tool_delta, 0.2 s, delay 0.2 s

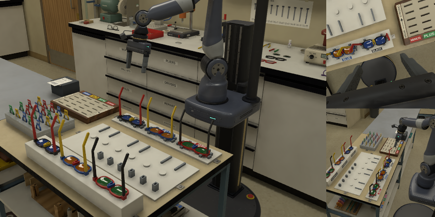R -121 485 1536, -14 98 -15, -74 -1 68, 90. Base. Camera 730, 0 41 91, 100 -1 0

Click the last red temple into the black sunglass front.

done
